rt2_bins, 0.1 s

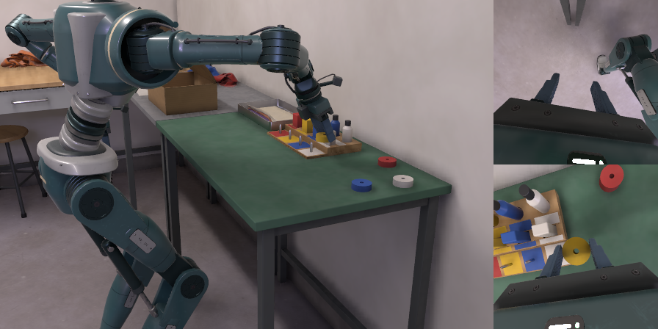R 539 -291 858, 42 -7 -90, -18 -98 -1, 49. L 128 396 702, 8 -3 -100, -31 -95 0, 60. Base. Camera -447 -1420 1305, 51 79 -34, 84 -54 -1

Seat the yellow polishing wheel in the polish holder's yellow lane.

0 129 143 128 128 128 128 152 128 128 128 128 128 128 115 128 128 128
